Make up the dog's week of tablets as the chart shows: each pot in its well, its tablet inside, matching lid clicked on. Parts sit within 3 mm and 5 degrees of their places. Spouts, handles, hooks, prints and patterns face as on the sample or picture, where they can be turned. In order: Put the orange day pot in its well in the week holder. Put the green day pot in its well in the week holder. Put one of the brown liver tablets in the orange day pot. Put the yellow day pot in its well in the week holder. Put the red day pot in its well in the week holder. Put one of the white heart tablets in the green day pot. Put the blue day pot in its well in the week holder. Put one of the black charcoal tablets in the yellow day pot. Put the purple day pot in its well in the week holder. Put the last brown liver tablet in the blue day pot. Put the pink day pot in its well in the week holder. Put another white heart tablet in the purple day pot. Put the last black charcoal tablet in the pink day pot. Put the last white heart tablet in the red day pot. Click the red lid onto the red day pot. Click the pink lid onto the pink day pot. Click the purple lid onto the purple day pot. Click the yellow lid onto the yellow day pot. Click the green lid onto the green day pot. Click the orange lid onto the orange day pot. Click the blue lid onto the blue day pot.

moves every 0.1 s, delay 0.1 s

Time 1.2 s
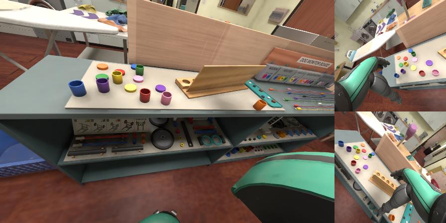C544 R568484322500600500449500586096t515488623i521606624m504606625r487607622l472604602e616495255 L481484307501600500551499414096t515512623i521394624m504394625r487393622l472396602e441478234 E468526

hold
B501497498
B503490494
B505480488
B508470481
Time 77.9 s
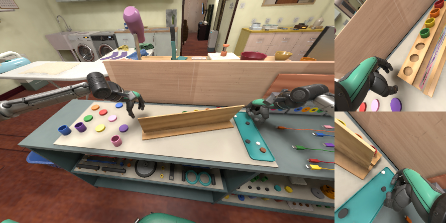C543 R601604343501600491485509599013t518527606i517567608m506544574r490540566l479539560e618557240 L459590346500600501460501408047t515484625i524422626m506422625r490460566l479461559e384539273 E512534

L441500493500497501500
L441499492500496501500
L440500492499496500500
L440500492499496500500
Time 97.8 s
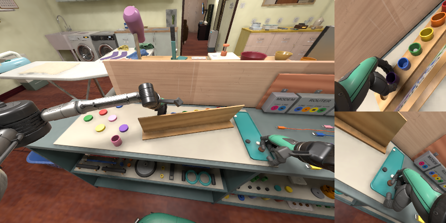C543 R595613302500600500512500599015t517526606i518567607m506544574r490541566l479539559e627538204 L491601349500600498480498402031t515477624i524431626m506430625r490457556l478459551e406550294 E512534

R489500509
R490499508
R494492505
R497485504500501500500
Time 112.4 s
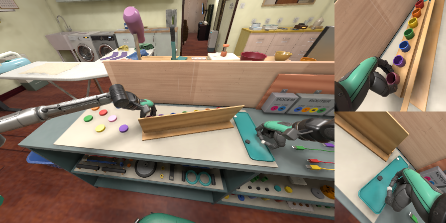C543 R597605311502600492486508599003t518533607i518558608m507545562r490542556l478541551e627543213 L475602346498600500446499416034t515480624i524431625m506430625r490457556l478458551e390546281 E512534

R502445480 L500496500t500502500i500497500m500497500
R502444480 L500490500t500504500i500494500m500494500r500500503l500502503
R500444482 L497483500t500502500r500501503l500501503
R490447489 L484478498500498499500r500502507l501502506
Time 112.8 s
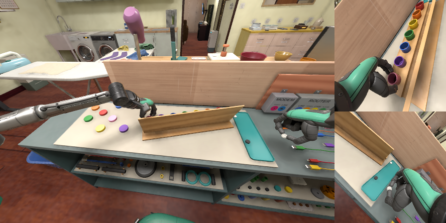C543 R598582303502600492486508599003t518533607i518558608m507545562r490542556l478541551e627535203 L475600347498600500446499416042t515483624i524426625m506425625r490458557l478459552e390546281 E512534

R477453498 L468477495500495499500r500501504l501500504
R463467511499502501500 L454481493500493500500
R454482522499503500500 L448484493500492500500r500500502l500500502
R450494529500503500500e496522563 L446487493499491500500
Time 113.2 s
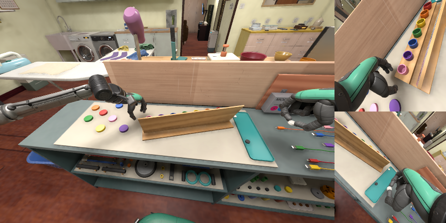C543 R588566304501600491488509599003t518533607i518558608m507545562r490542556l478541551e627535208 L462591345499600500452500412045t515483624i524424625m506423625r490459562l478460557e384542274 E512534

R449498531500503500500e490517564 L446487493499492499500r500500502
R449498531 L446487492500492499500r500500502l501500501
R449498530500502500500 L447486492500492500500
R449498530501503500500 L452488492500492500500
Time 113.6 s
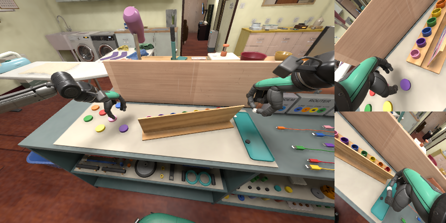C543 R567565317501600491491509599003t518533607i518558608m507545562r490542556l478541551e624543234 L440586341500600500462500407045t515483624i524423625m506423625r490459565l478460558e376536256 E512534

R449499530 L459489494500493500500r500501501l500501501e494495472
R449499531500502500500 L470493495
R449499531500503500500e464496547 L480495497499497500500
R449498530 L490498499
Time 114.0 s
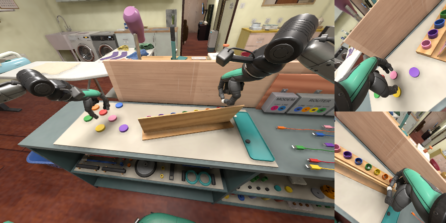C543 R547564329501600490495510599003t518533607i518558608m507545562r490542556l478541551e612545257 L425582339500600500470500405045t515483624i524423625m506423625r490460566l478461559e373533244 E512534

R450498530501502501500
R450498530501503501500
R450500530
R449506527501503500500
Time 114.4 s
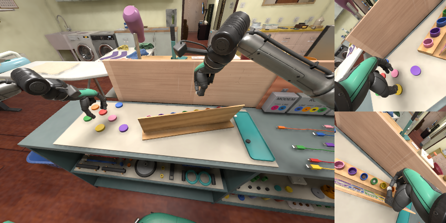C543 R526563341500600491499509600003t518533607i518558608m507545562r490542556l478541551e594543273 L423581339500600500471500404045t515483624i524423625m506423625r490460566l478461560e373532243 E512534

R450515523
R454527515501502501500e463504513
R460538508
R466547501501501501500
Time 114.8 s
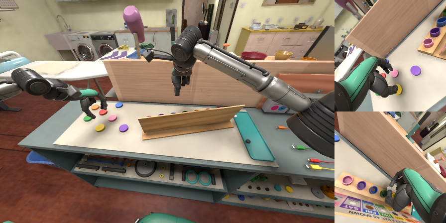C543 R507571350500600491502509600003t518533607i518558608m507545562r490542556l478541551e576542282 L423582339500600499471499404045t515483624i524423625m506423625r490460566l478461560e373533243 E512534

R470551497500501500500
R474547496
R477541497
R483530498
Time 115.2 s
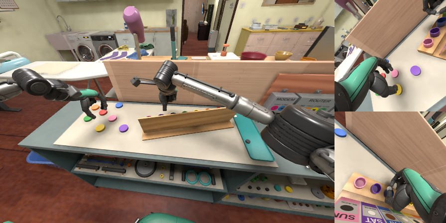C543 R494590349500600491503509600003t518533607i518558608m507545562r490542556l478541551e567550283 L423582339500600499471499404045t515483624i524423625m506423625r490460566l478461560e373533243 E512534

R489520498
R495509499e498501500
R498503499
hold
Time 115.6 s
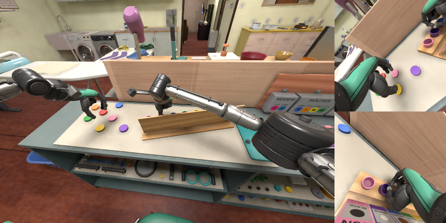C543 R490597348500600491502509600003t518533607i518558608m507545562r490542556l478541551e563554283 L423582339500600499471499404045t515483624i524423625m506423625r490460566l478461560e373532243 E512534

hold
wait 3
R501503501 L491499498
R501508502 L483499497
R501511502 L480499496
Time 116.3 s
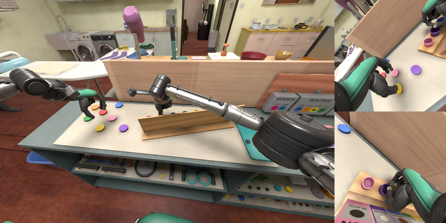C543 R490598348500600491503509600003t518533607i518558608m507545562r490542556l478541551e563553283 L421581339500600500471499404045t515483624i524423625m506423625r490460566l478461560e373532242 E512534

R500510501 L483500497
R500507500 L489500498
R500505500t500504498i501495497l500501500
Rt500501499i500498499
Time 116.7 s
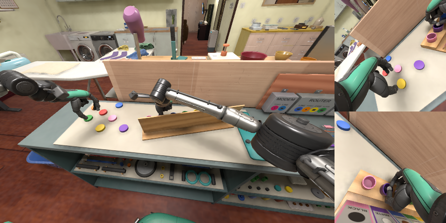C543 R490602349500600491502509600003t518533607i518558608m507545562r490542556l478541551e563555282 L415581338500600500471500404045t515483624i524423625m506423625r490460566l478461560e373531238 E512534

Rt500499500i500501500l500499500 L501500500501500500500
Rt500498500l500499500
Rt500497500i500503500
Rt500496500i499506500m500499502r500499502l501500502
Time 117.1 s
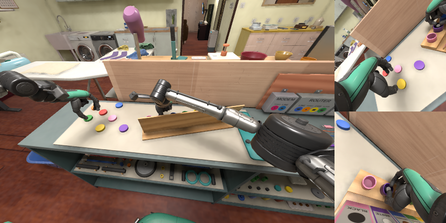C543 R490602349500600491502509600005t517532607i518559608m507545562r490542556l478541551e562556282 L415582338500600500471500404045t515483624i524423625m506423625r490460566l478461560e373531238 E512534

Ri499506500m500499506r500500504l501500503
Rm500500507r500499503l501499503
Rm500500506r500499506l501499505
Rm499500506
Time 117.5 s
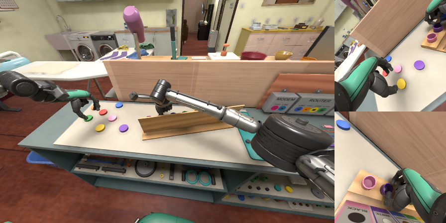C543 R490602349500600491502509600011t517528607i517565608m507544568r490541560l478540554e562555282 L415582338500600500471500404045t515483624i524423625m506423625r490460566l478461560e373531238 E512534

Rr500499505l500499504
Rm500500503r500500502l500500502
Rr500500502l500500502
Rm500500501
R501498500t500499500i500501500
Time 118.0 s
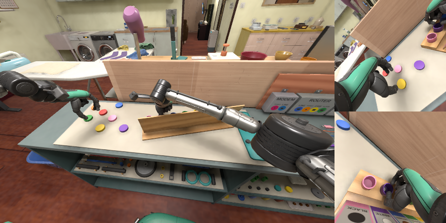C543 R490602349500600491503509600011t518528607i517566608m506544574r490540566l478539559e562556282 L415582338500600500471500404045t515483624i524423625m506423625r490460566l478461560e373531238 E512534

R502491500
R504481500
R511467501500501500500
R519456502
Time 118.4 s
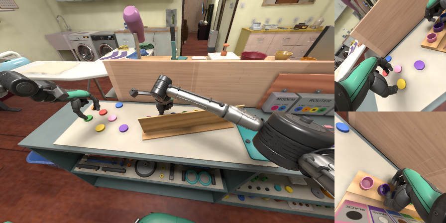C543 R492597349500600491503509600013t518527607i517567608m506544574r490540566l478539560e563554282 L415582338500600500471500404045t515483624i524423625m506423625r490460566l478461560e373531238 E512534

R524449503e517476502
R526449503500501500500
R529449501
R532453497
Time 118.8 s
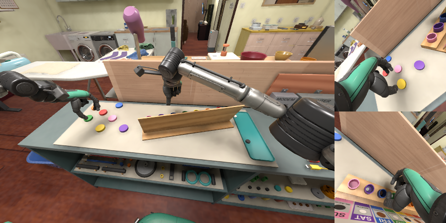C543 R501578350500600492504508600013t518527607i517567608m506544574r490540566l478539560e570546283 L415582338500600500471500404045t515483624i524423625m506423625r490460566l478461560e373531238 E512534

R539462490500501500500
R545474482500502500500e538493487
R549486475500503500500e545499481
R550495471499503500500e545504477
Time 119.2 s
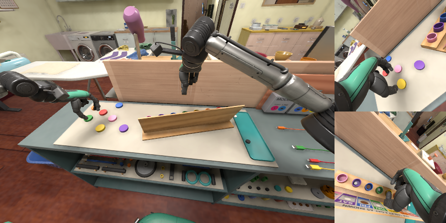C543 R518564345499600492506508599013t518527607i517567608m506544574r490540566l478539560e582541280 L415582338500600500471500404045t515483624i524423625m506423625r490460566l478461560e373531238 E512534

R550501469499503500500e544507473
R549502469499503500500e543507469
R550503469499503500500e541505465
R550503469499503500500
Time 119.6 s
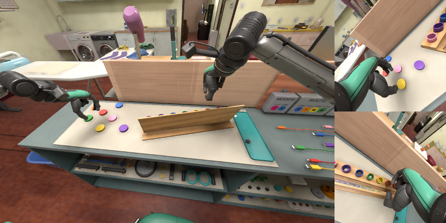C543 R538563333499600492510508599013t518527607i517567608m506544574r490540566l478539560e600543269 L415582338500600500471500404045t515483624i524423625m506423625r490460566l478461560e373531238 E512534

R550502468
R549503468499503499500
R549503469499503499500
R549502469499503500500
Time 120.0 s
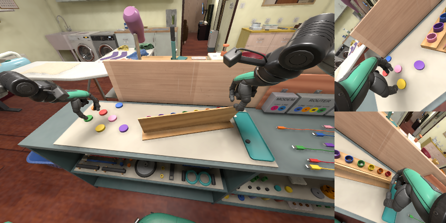C543 R558564321499600492514508599013t518527607i517567608m506544574r490540566l478539560e615545252 L415582338500600500471500404045t515483624i524423625m506423625r490460566l478461560e373531238 E512534

R550502469499503500500
R549503469499503500500
R548510472500503500500
R544520478500502500500
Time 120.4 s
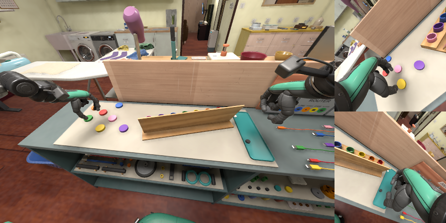C543 R578565308498600492518508598013t518527607i517567608m506544574r490540566l478539560e625542228 L415582338500600500471500404045t515483624i524423625m506423625r490460566l478461560e373531238 E512534

R531535491
R517548505499501500500
R505555514
R500555518 L500500501
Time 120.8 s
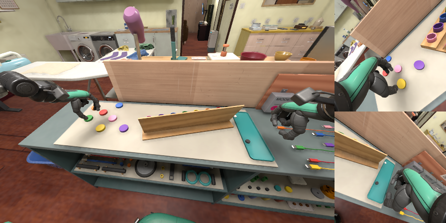C543 R589581306498600491520509598013t518527607i517567608m506544574r490540566l478539560e627539212 L415582338500600500471500404045t515483624i524423625m506423625r490460566l478461560e373531238 E512534

R497550518e498515517
R497544515
R498531511
R498521507
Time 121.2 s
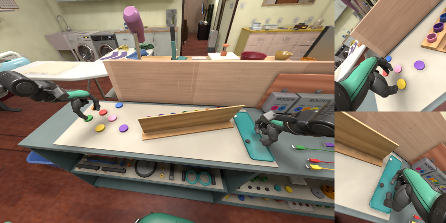C543 R588600312498600491520510597013t518527607i517567608m506544574r490540566l478539560e627544217 L415582338500600500471500404045t515483624i524423625m506423625r490460566l478461560e373531238 E512534

R499510504
hold
hold
hold
hold
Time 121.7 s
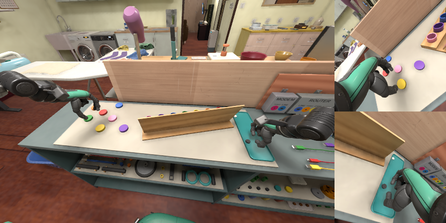C543 R588604313498600491520509597013t518527607i517567608m506544574r490540566l478539560e626547219 L415582338500600500471500404045t515483624i524423625m506423625r490460566l478461560e373531238 E512534

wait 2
R499505502
R499512504
R498520507
R499522507t500503500i500497500
R499519505t500505500i501495500
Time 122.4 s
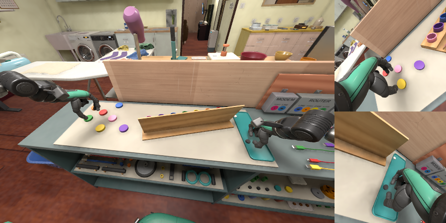C543 R587608315498600491520509597013t518527607i517567608m506544574r490540566l478539560e626549221 L415582338500600500471500404045t515483624i524423625m506423625r490460566l478461560e373531238 E512534

R500513502i501495500
R500506500t500503500i501494500
Ri500494500
Rt500501500i500494500
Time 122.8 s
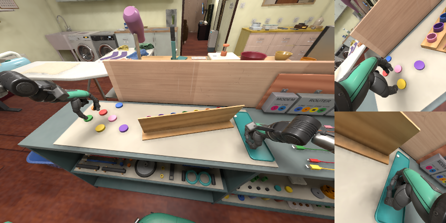C543 R587614316498600491520509597005t518532607i518561608m506544574r490540566l478539560e625551222 L415582338500600500471500404045t515483624i524423625m506423625r490460566l478461560e373531238 E512534

Rt500499499i500498498
Rt501502498i501497497m500500498r500500498l501500498
Rt501505497i501496496m500500497r500500497
R500500500m500500497l501500497
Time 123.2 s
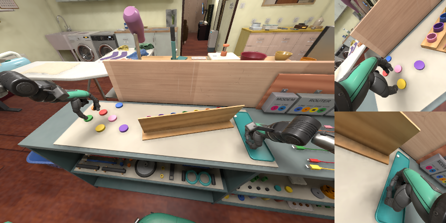C543 R587614316498600491520509597005t518531606i518559608m506544574r490540566l478539560e625551222 L415582338500600500471500404045t515483624i524423625m506423625r490460566l478461560e373531238 E512534

R500499500t500506497i501493497m500500497r500500497l501500497
R500491498m500500497r500500497
R501480495m500500497l501500498
R502464489m500500497r500500497l500500498
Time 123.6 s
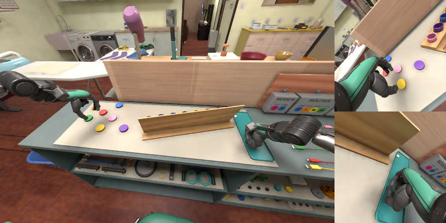C543 R587613316498600491520509597004t518533606i518560608m506544570r490540562l479539556e625551222 L415582338500600500471500404045t515483624i524423625m506423625r490460566l478461560e373531238 E512534

R502452484
R502445481m500500497r500501497l500500498
R502443480
R503443480m500500497r500501498l500501498
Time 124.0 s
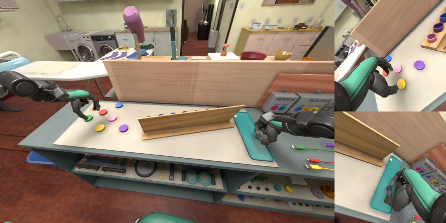C543 R588596311498600492521508598004t518533606i518560608m506544566r490540559l479539554e627544216 L415582338500600500471500404045t515483624i524423625m506423625r490460566l478461560e373531238 E512534

R501443481
R491445486500499500500
R479450495500498500500m500501499r500501499l500501499
R463465508499496500500e497509544
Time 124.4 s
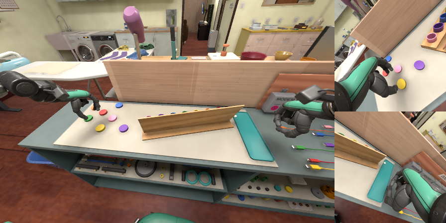C543 R587573304498600492520508598004t518533606i518560608m506544563r490541557l478540552e627537211 L415582338500600500471500404045t515483624i524423625m506423625r490460566l478461560e373531238 E512534

R453481520499495500500e492513560
R447493527499494500500t499505497r499501499l500501500
R446497529500495500500
R446498528500495500500
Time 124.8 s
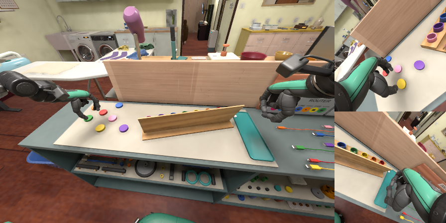C543 R570563310499600492514509599004t518533606i518560608m506545563r490542556l478541551e624542232 L415582338500600500471500404045t515483624i524423625m506423625r490460566l478461560e373531238 E512534

R446498528500495500500
R447499528500495500500
R447499528501495500500e465498545
R447498528501495501500e463495541
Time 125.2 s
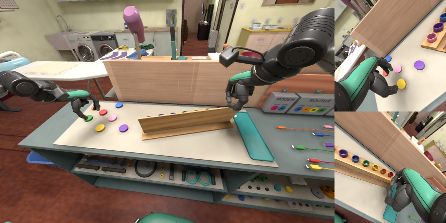C543 R549563321500600491507509599004t518533606i518560608m506545563r489543556l478542551e612545256 L415582338500600500471500404045t515483624i524423625m506423625r490460566l478461560e373531238 E512534

R447498528501495501500e461494537
R447499528501494501500
R447498528501494500500
R447498528500495500500
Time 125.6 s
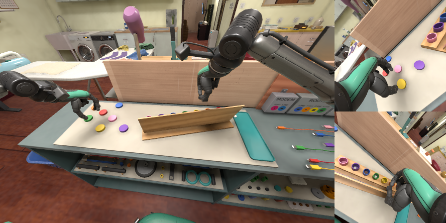C543 R527562333500600491500509600004t518533606i518560608m506545563r489543556l478542551e596543272 L415582338500600500471500404045t515483624i524423625m506423625r490460566l478461560e373531238 E512534

R447499528501495501500
R447506526501495501500
R448514522501495501500e456497514
R452527514501496501500
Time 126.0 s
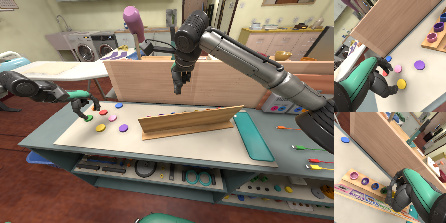C543 R505563344501600491492510599004t518533606i518560608m506545563r489543556l478542551e576540282 L415582338500600500471500404045t515483624i524423625m506423625r490460566l478461560e373531238 E512534

R458537507501497501500
R464546501
R468549498501499501500e480514501
R471548497501499501500e485502501
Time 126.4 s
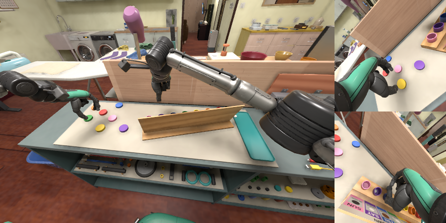C543 R487576347502600491488509599004t518533606i518560608m506545563r489543556l478542551e562544285 L415582338500600500471500404045t515483624i524423625m506423625r490460566l478461560e373531238 E512534

R475542497e486498501
R482530497500499500500e488502500
R489520498500499500500e491506499
R495509499
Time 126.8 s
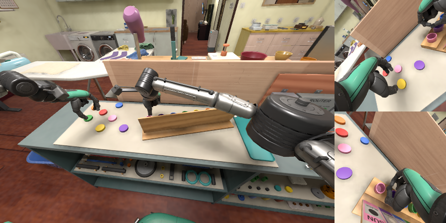C543 R477593346502600491487509599004t518533606i518560608m506545563r489543556l478542551e556545285 L415581338500600500471500404045t515483624i524423625m506423625r490460566l478461560e373531238 E512534

hold
R500500500
hold
hold
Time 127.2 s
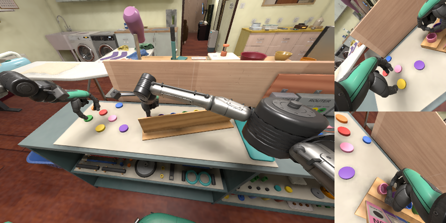C543 R476596346502600491486509599004t518533606i518560608m506545563r489543556l478542551e554546285 L415582338500600500471500404045t515483624i524423625m506423625r490460566l478461560e373531238 E512534

hold
hold
R499505500
R498511501
R498515502
